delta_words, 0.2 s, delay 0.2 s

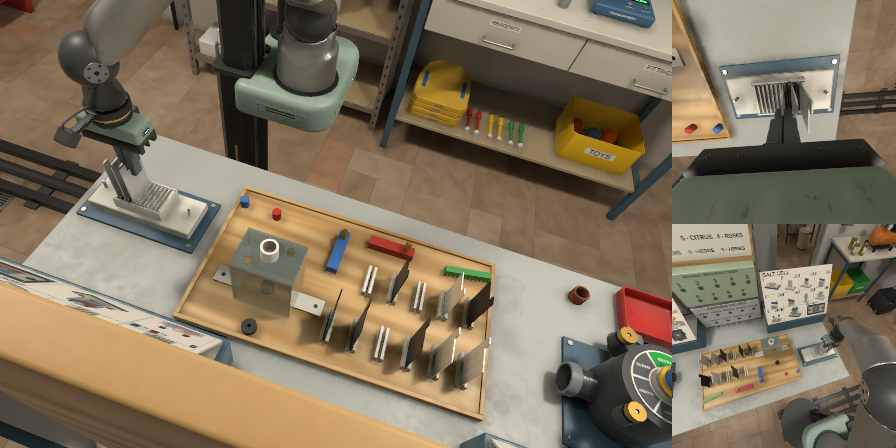R -296 633 548, 2 100 -1, -95 3 30, 1. Base. Camera 757, 10 81 58, 99 -13 0

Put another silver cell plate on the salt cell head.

R down 1 tipaway 0 open 10 B500500500
